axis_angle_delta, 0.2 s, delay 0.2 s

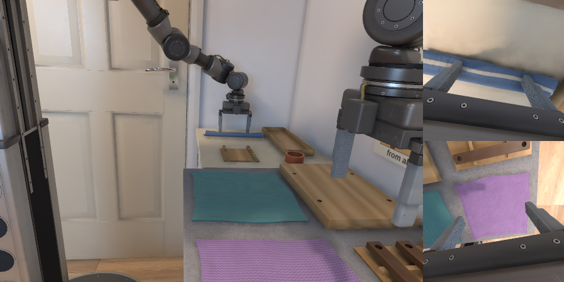R 519 -402 180, 0 0 -100, 0 -100 0, 110. L 546 433 27, 0 0 -100, 100 -9 0, 108. Base. Camera 267 -686 335, 15 94 -30, 99 -15 5

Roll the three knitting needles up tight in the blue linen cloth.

right position: 0.0 0.0 0.0
left position: 0.0 0.2 1.2; rotation: 0.72 0.69 0.03 0.1
base: 0.0 0.0 0.0
